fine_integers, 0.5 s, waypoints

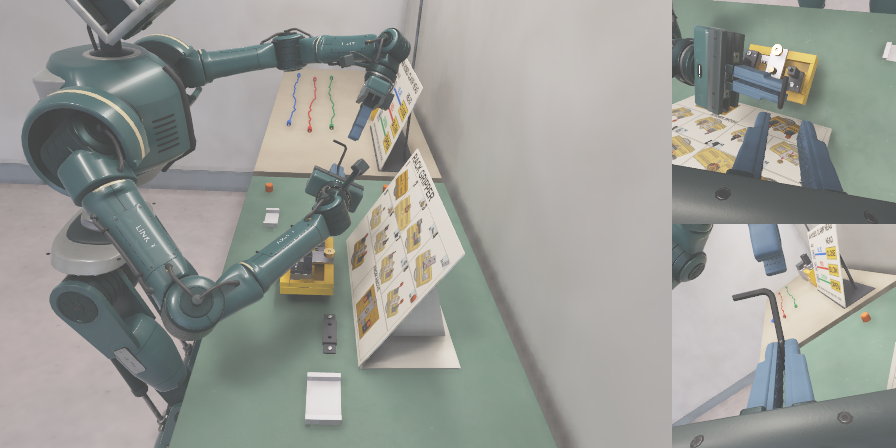R 464 29 233, 5 100 -4, 92 -6 -38, 4. L 502 76 303, -37 -42 -83, -8 90 -43, 26. Base. Camera 435 -957 705, 3 85 -53, 100 -1 5
46388,2899,23341,-14297,-9086,-9474,447,50178,7565,30251,-130,-26869,6224,2613,0,0,0

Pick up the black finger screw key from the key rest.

46378,2892,23344,-14308,-9086,-9458,36,48141,5171,27056,35,-26811,6229,2613,1,2,0
